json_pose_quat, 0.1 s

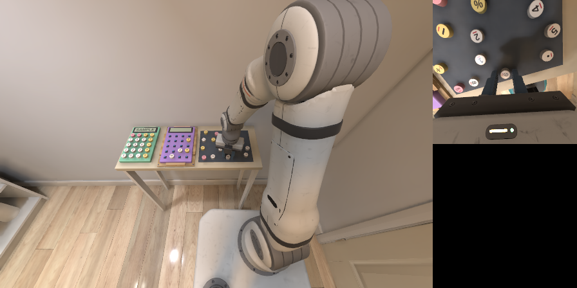R 404 111 23, 1 1 -100, -20 -98 -1, 29. Camera -1 152 628, 62 2 -79, 3 -100 0
{"arm": {"position": [0.404, 0.111, 0.023], "rotation": [0.004, -0.995, 0.099, -0.004], "gripper": 0.029}}

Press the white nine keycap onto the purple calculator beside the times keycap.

{"arm": {"position": [0.405, 0.111, 0.022]}}
